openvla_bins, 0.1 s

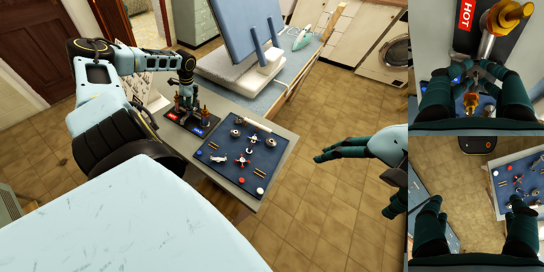R 301 82 313, 0 60 80, -59 -65 48, 112, tips 19 -66 131, 19 66 131, -19 66 131, -19 -66 131. L -72 -148 770, 0 59 80, 35 -75 55, 7, tips 19 12 130, 19 -12 130, -19 -12 130, -19 11 130. Base. Head 54 53. Camera 633, 0 -59 -80

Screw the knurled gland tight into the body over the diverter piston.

128 128 128 128 128 128 255 128 128 128 128 128 128 128 128 128 128 128 128 128 128 128 128 128 128 0 128 128 128 128 128 128 128 128 128 128 128 128 128 128 128 128 128
